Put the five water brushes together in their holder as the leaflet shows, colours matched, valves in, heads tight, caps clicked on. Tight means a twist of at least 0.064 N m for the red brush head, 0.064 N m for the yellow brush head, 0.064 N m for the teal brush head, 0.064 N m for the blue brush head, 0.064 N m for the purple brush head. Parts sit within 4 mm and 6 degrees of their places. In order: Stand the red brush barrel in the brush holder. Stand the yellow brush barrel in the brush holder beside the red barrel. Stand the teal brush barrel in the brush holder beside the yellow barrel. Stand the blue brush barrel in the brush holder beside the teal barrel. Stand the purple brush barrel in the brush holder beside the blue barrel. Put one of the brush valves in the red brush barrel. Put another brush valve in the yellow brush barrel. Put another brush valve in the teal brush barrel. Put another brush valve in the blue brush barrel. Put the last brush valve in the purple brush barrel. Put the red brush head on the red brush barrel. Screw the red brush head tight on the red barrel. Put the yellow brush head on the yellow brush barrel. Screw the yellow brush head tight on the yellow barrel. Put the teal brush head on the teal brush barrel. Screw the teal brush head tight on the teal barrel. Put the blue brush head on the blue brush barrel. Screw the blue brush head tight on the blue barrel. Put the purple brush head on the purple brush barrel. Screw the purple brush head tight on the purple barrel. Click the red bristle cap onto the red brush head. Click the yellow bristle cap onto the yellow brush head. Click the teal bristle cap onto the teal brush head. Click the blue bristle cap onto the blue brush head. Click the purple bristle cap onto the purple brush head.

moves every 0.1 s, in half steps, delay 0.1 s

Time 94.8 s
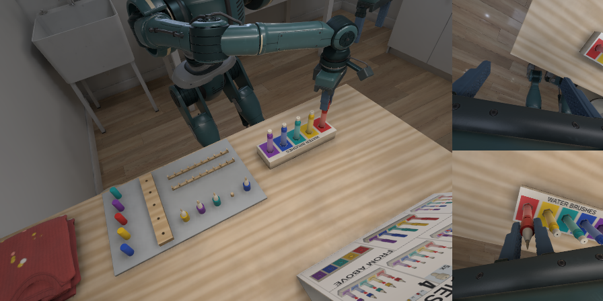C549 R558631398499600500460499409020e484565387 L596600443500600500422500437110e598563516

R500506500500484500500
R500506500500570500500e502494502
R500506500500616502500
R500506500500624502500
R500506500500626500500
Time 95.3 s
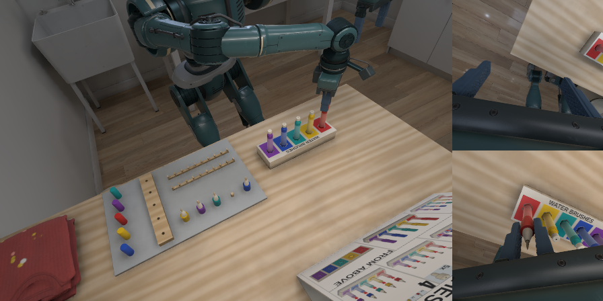C549 R558631398499600500436499423020e485564387 L596600443500600500422500437110e598563516

R500506500500626500500e500486504
R500506500500626500500
R500506500500628500500
R500506500500626500500
R500506500500626500500
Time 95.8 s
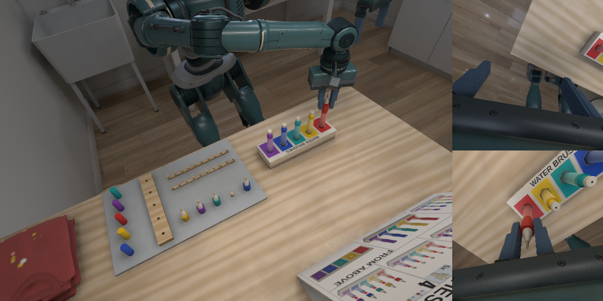C549 R558631398499600499403500524020e485561388 L596600443500600500422500437110e598563516

R500506500500626500500e502486506
R500506500500628500500
R500506500500626500500
R500506500502626500500
R500506500502626500500e505482510
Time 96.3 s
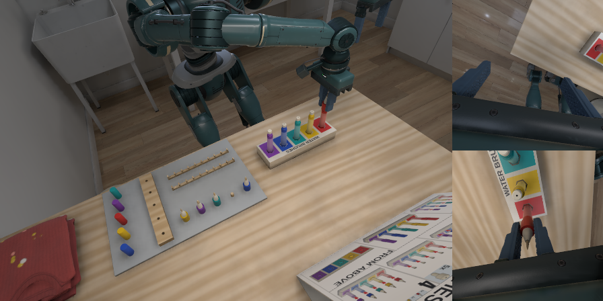C549 R558631398499600499479501598020e486558390 L596600443500600500422500437110e598563516

R500506500500626500500
R500506500500626502500
R500506500500626502500
R500506500500626500500
R498506502500626500500
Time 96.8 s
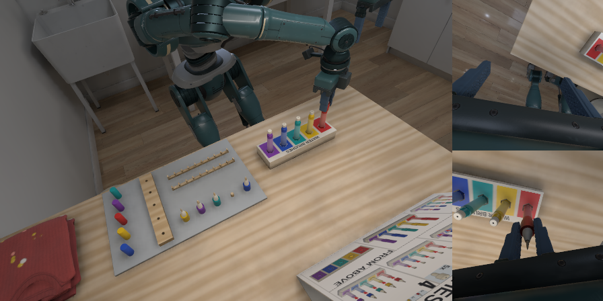C549 R558631398499600499579501561020e487553393 L596600443500600500422500437110e598563516

R498506502500628500500
R500506500500628502500e505494510
R500506500502626502500
R500506500502626500500e500502500
R500506502500626500500
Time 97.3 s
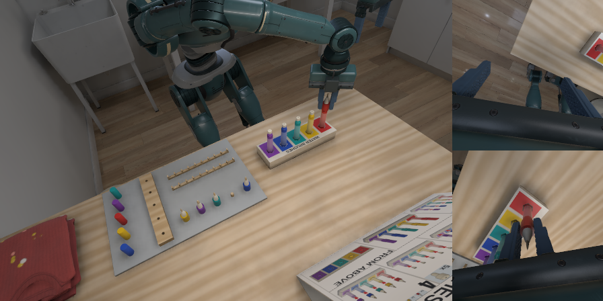C549 R558631398499600500590500455020e487550395 L596600443500600500422500437110e598563516

R500506502500618500500
R500506500500576500500
R500506500502532500500
hold
hold
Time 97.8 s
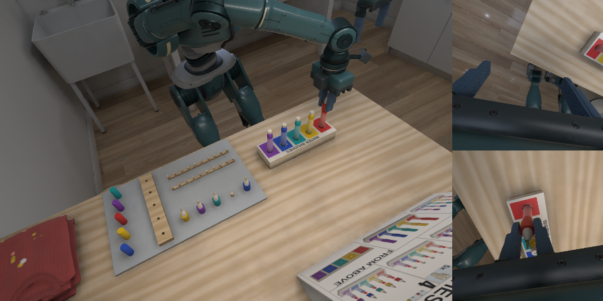C549 R558632398500600500542500409020e488549396 L596600443500600500422500437110e598563516

R500504502500502500510
R500502502500494500500
R500500502500452500500
R500498500500406500500
R500500498500382500500
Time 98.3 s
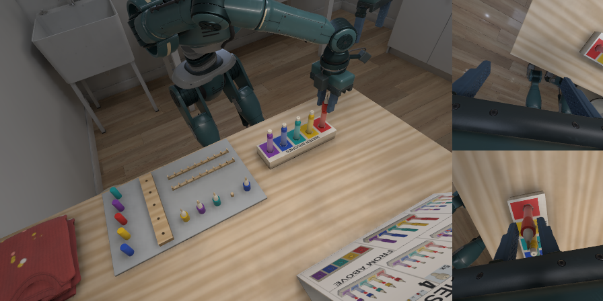C549 R558632398499600500562500422030e487550395 L596600443500600500422500437110e598563516

R500500498500378500500
R500500500500376500500
R500500500500376498500
R500500500500378498500
R500500498500378500500
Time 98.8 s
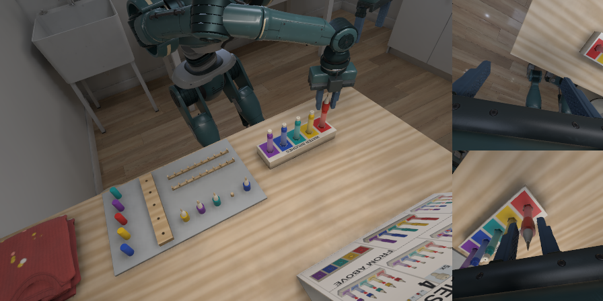C549 R558632398499600500598501521030e486556391 L596600443500600500422500437110e598563516

R500500500500376500500
R500500500500376500500
R500500500500376498500
R500500500500378498500e498508494
R500500500500378500500
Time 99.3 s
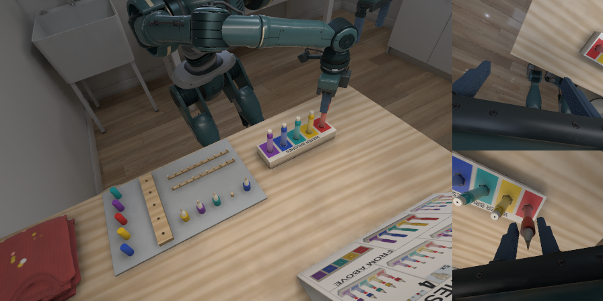C549 R558631398499600500524500597030e485560389 L596600443500600500422500437110e598563516

R500500500500378500500
R500500500500376500500
R500500500500376500500
R500500500500376498500
R500500498500376498500
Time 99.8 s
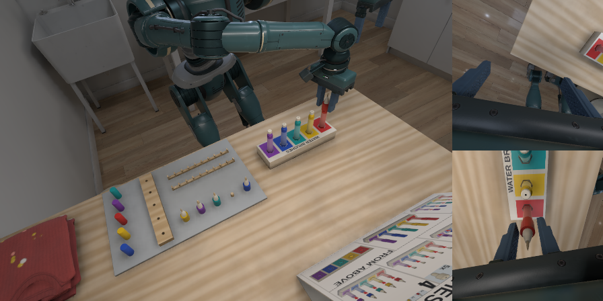C549 R558631398499600500423499564030e485563388 L596600443500600500422500437110e598563516

R500502500500378500500
R500502500500376500500e502506500
R500500500500376500500
R500498500500384500486
R500500500500428500500
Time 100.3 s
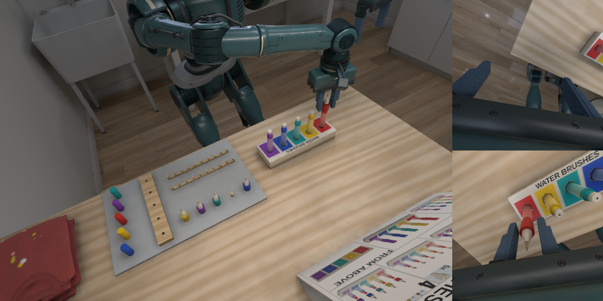C549 R558632398499600500409499459030e484565387 L596600443500600500422500437110e598563516

R500500500500472500500
hold
R500500500500508500493
R500502500500550500500
R500502500500594500504
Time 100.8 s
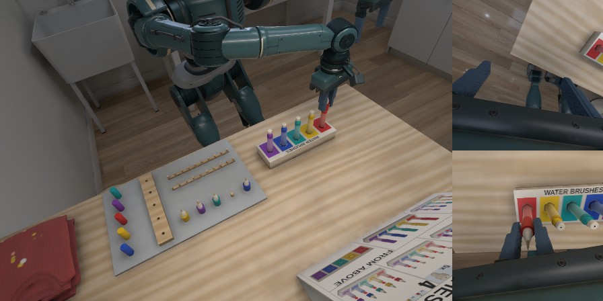C549 R558631398499600500416499445020e484566387 L596600443500600500422500437110e598563516

R500502502500618500500
R500502500500624500500
R500502500500624500500e502486504
R500502500500622500500
R500502500500624500500
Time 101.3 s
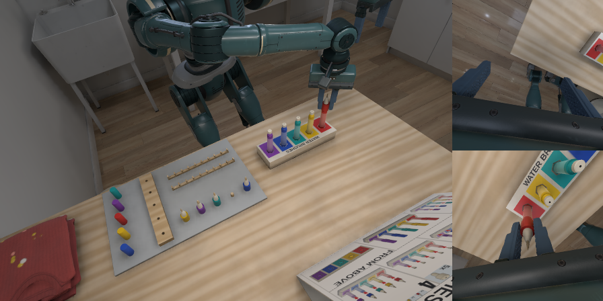C549 R558632398499600500412500547020e485563388 L596600443500600500422500437110e598563516

R500502500500624500500
R500502500500624500500
R500502500500622500500
R500502500500622502500e505482510
R500502500500622502500
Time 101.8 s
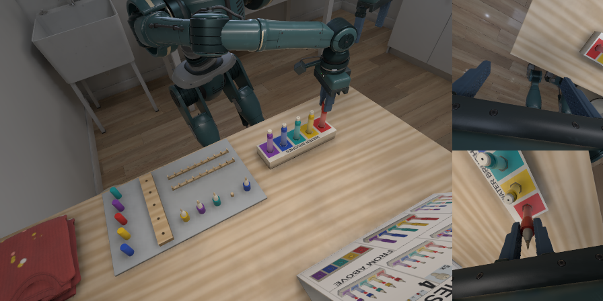C549 R558632398500600500503500600020e485560389 L596600443500600500422500437110e598563516

R500502500500624502500
R500502500500624500500
R500502500500622500500
R500502500500624502500
R500502500500624502500
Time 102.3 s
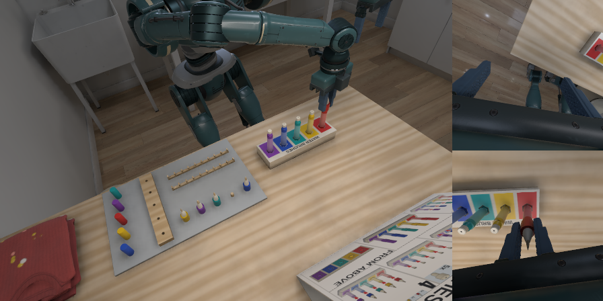C549 R558632398500600500591501541020e486556391 L596600443500600500422500437110e598563516

R500502500500624502500
R498502500500622500500e507480514
R498502500500624500500
R498502500502624502500
R500502502502616502500
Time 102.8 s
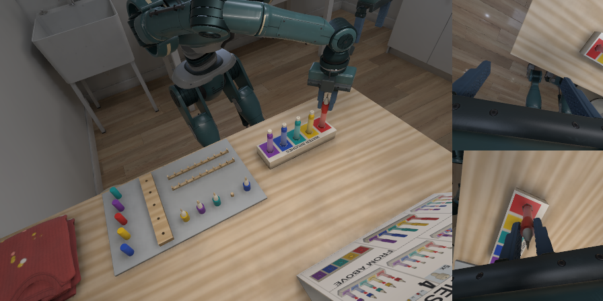C549 R558632398500600499576500436020e487551394 L596600443500600500422500437110e598563516

R500502502500574502500
R500502502500528500500
hold
hold
R500500500502498500510
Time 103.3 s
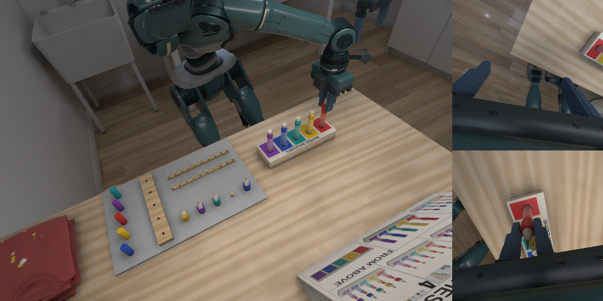C549 R558632398500600499541499409020e488549396 L596600443500600500422500437110e598563516

R500500500502490500500
R500500500500450500500
R500498500500404500500
R500498500500382500500
R500500498500378500500
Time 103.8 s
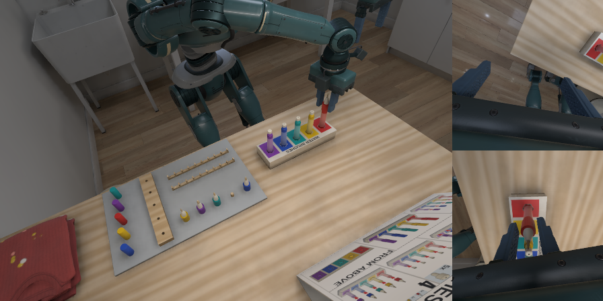C549 R558632398499600500577501437030e487552393 L596600443500600500422500437110e598563516

R500500500500376498500
R500500500500376498500
R500500500500378500500
R500500500500376500500e500510496
R502500500500376500500
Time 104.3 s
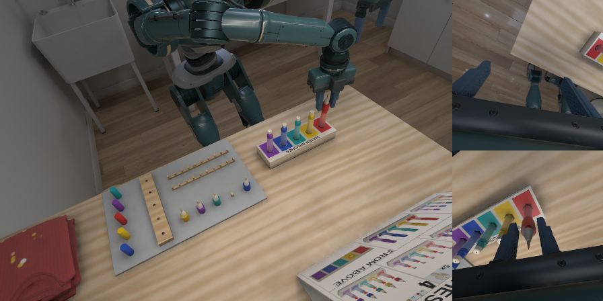C549 R558632398499600500591501542030e486557390 L596600443500600500422500437110e598563516

R500500500500376498500
R500500500500378498500
R500500498500378498500
R500500500500376500500
R500500500500376500500
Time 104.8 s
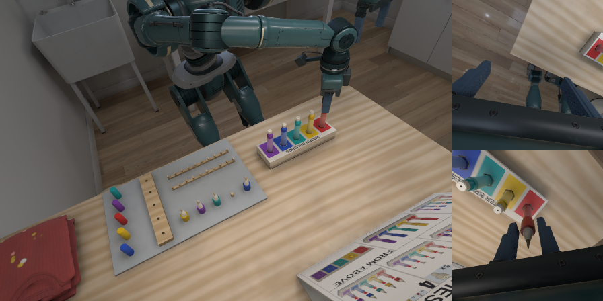C549 R558632398499600500502500600030e485561388 L596600443500600500422500437110e598563516

R500500500500376500500
R500500500500378498500
R500500500500378498500
R500500500500376500500e500504500
R500502500498376500500
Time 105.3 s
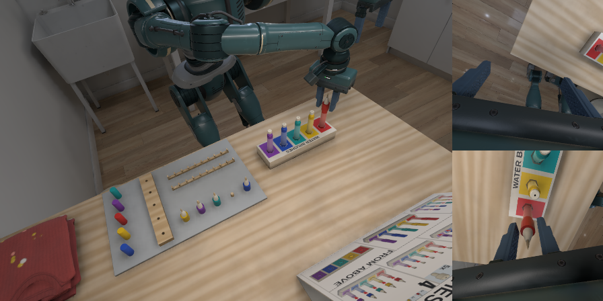C549 R558632398499600500411499545030e485564387 L596600443500600500422500437110e598563516

R502500500500378500500
R500500500500378500500
R500500500500384500486
R500500500500426500500
R500500500500472500500
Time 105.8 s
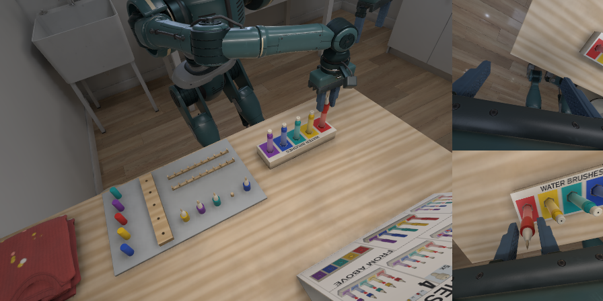C549 R558632398499600500417499444025e484566387 L596600443500600500422500437110e598563516

hold
R500500500500508500500
R500500500500550500493
R500500500500594500504
R500500500500618500500
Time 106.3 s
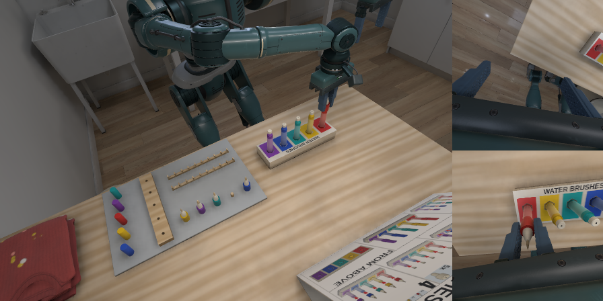C549 R558632398499600500408499461020e484566387 L596600443500600500422500437110e598563516

R500500500500622500500e498486502
R500500500500624500500
R500500500500624500500
R500500500500624500500
R500500500500624500500
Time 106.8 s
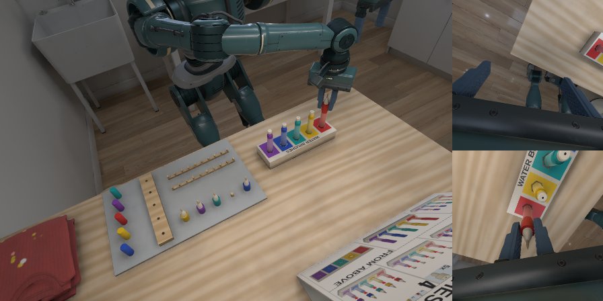C549 R558632398499600500424500565020e485563388 L596600443500600500422500437110e598563516

R500500500500624500500
R500500500500624500500e504480508
R500500500500624502500
R500500500500622502500
R500500500500622500500
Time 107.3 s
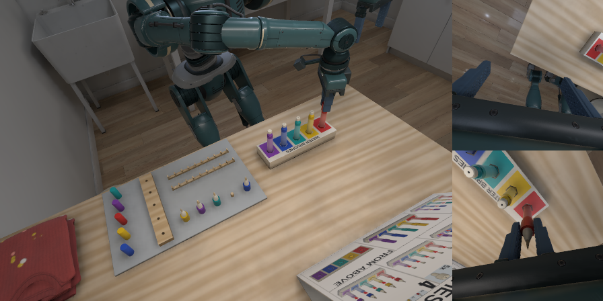C549 R558632398499600500525500597020e485559389 L596600443500600500422500437110e598563516

R498500500500624500500
R500500500500624500500
R500500500500624502500
R500500500500622502500
R500500500500624500500
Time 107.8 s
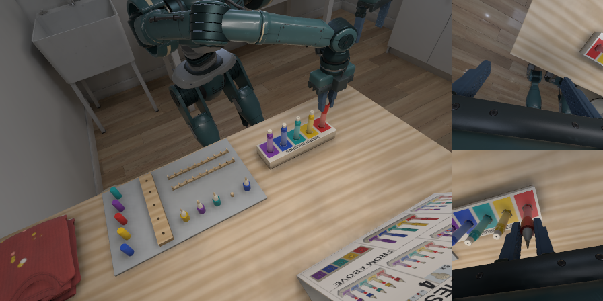C549 R558632398499600500598501519020e486555391 L596600443500600500422500437110e598563516

R500500500500624500500e505478514
R498500500500624500500
R500502502500622502500
R500502502502614502500
R500502500500572500500
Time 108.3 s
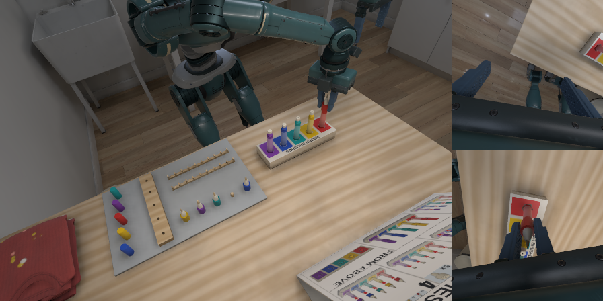C549 R558632398499600499561500421020e488551395 L596600443500600500422500437110e598563516

R498500500500528500500
hold
hold
R500500500500500500510
hold
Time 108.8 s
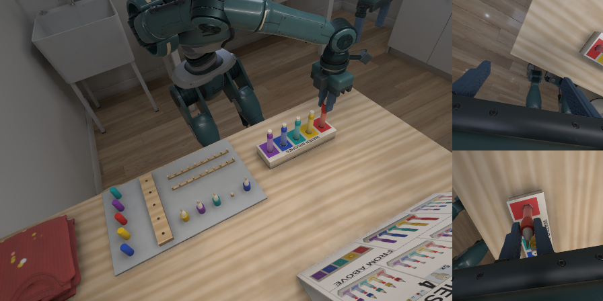C549 R558632398499600499542500409020e488550395 L596600443500600500422500437110e598563516

hold
R500500500
R500500500500492500500
R500500500500450500500
R500500500500406500500
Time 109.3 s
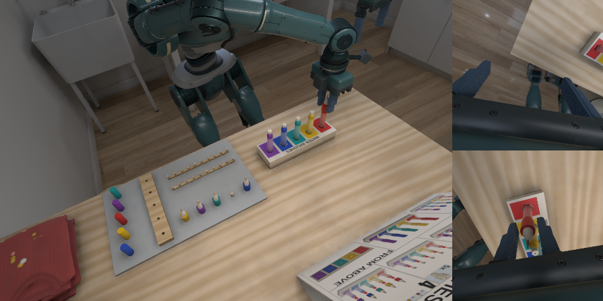C549 R558632398499600499547500412030e487550395 L596600443500600500422500437110e598563516

R500500500500382500500
R500500500500378500500
R500500500500376500500
R500500498500376500500
R500500498500378500500
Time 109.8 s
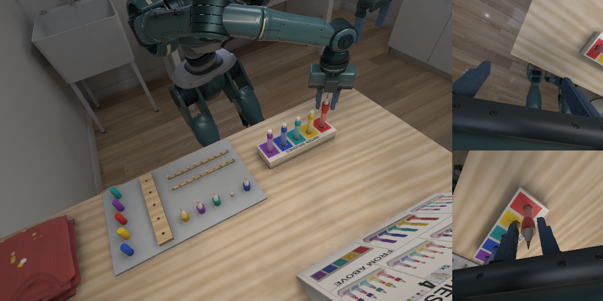C549 R558632398499600500600501499030e486556391 L596600443500600500422500437110e598563516

R500500500500378500500e500510496
R500500500500376498500
R500500500500376498500
R500502500500376500500
R500500500500378500500
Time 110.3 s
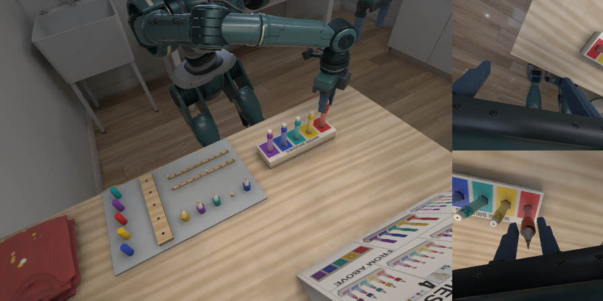C549 R558632398499600500545501589030e485559389 L596600443500600500422500437110e598563516

R500500500500378500500
R500500500500376498500
R500500500500376500500
R500500500500376500500
R500500500500378500500
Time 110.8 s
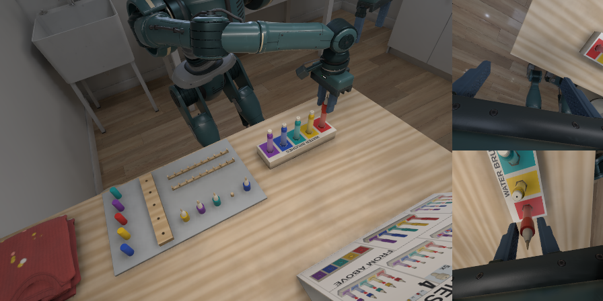C549 R558632398499600500439500579030e485563388 L596600443500600500422500437110e598563516

R500500500500378500500e498506498
R500500498500376498500
R500500500500376498500
R500500500500376500500
R500500500500384500486
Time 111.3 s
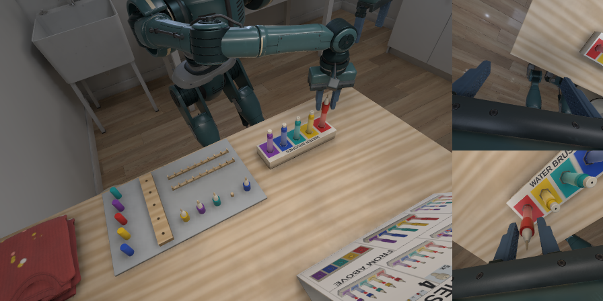C549 R558632398500600500402500480030e484566387 L596600443500600500422500437110e598563516

R500500500500426500500
hold
hold
R500500502500508500493
R500500500500546500500
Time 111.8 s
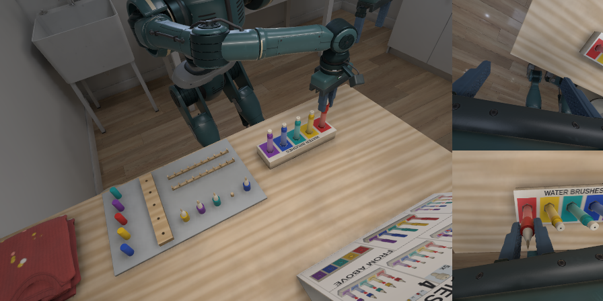C549 R558632398499600500419499441020e484567386 L596600443500600500422500437110e598563516

R500500500500588500500
R500500500500610502500e504488506
R500500500500612502500
R500500500500612500500
R500500500500614500500
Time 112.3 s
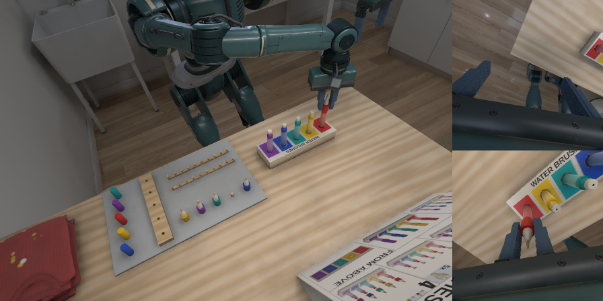C549 R558632398499600500402499519020e485564387 L596600443500600500422500437110e598563516

R500500500500614500500
R500500500500614500500
R500500500500614500500e504484506
R500500500500614500500
R500500500500612500500
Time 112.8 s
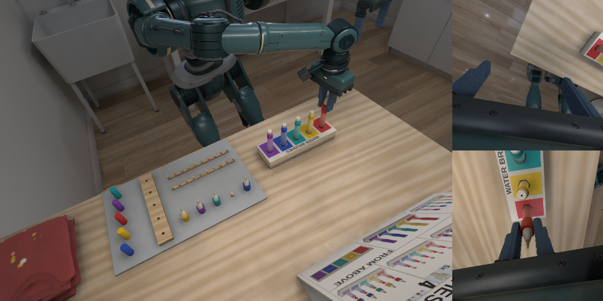C549 R558632398499600500466500594020e485561388 L596600443500600500422500437110e598563516

R500500500500612500500
R500500500500614502500
R500500500500614502500
R500500500500614502500
R500500500500614500500
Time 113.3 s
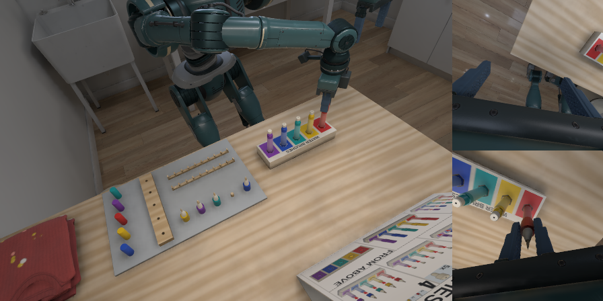C549 R558632398499600500563500578020e485559389 L596600443500600500422500437110e598563516

R500500500500614500500e505480510
R500500500500614502500
R500502500500614502500
R498502500500614502500
R498502500500614500504
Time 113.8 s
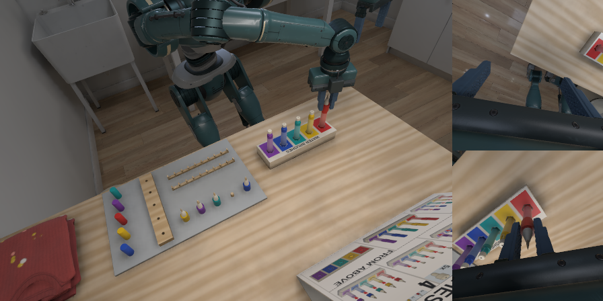C549 R558632398499600500599501486021e487554392 L596600443500600500422500437110e598563516

R500500500500608500500
R500500500500570502500
hold
R500500500500504500500
hold
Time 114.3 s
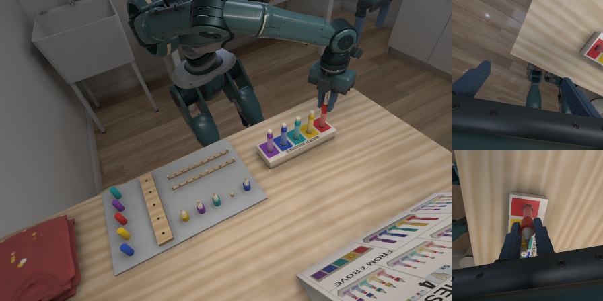C549 R558632398499600500573500432020e487552393 L596600443500600500422500437110e598563516

hold
hold
R500500502500530500500
R500500502500554500500
R500500500500542500500
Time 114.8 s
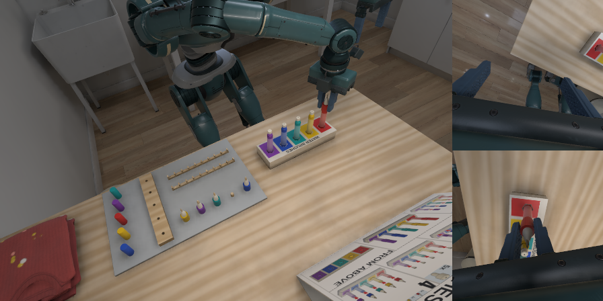C549 R558632398499600499563500422020e487551394 L596600443500600500422500437110e598563516

hold
hold
R500500500500502500500
hold
hold
R500500500500478500500
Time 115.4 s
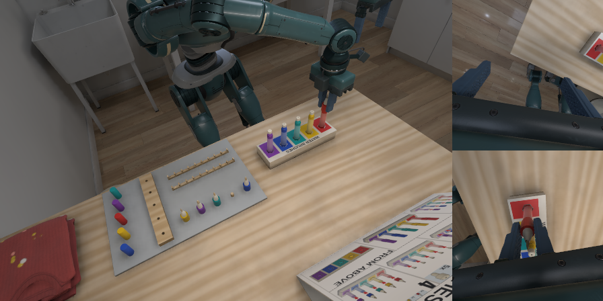C549 R558632398499600499553500415020e487551394 L596600443500600500422500437110e598563516

R500500500500456500500
R500500500500466500500
R500500500500486500513
hold
hold
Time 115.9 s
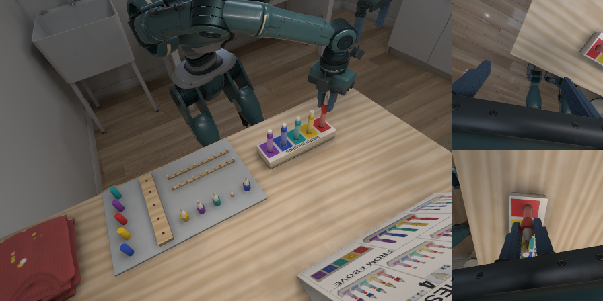C549 R558632398499600500570500428028e487552393 L596600443500600500422500437110e598563516

hold
R500496500500498500500
R500474500500488500500
R498446500500474500500
R496416498500460500500
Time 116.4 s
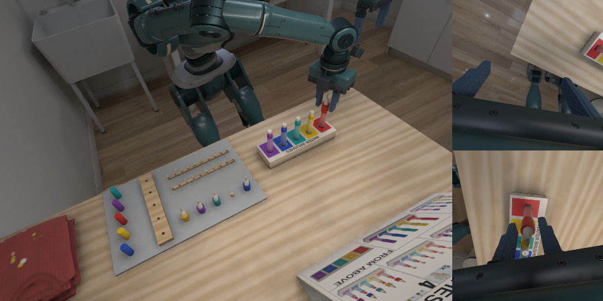C549 R558628398499600500574500433033e486550393 L596600443500600500422500437110e598563516

R490398495500452500500
R473394481500448500500
R454408470500448500500
R434448455500448500500
R417488444500446500500e419482452
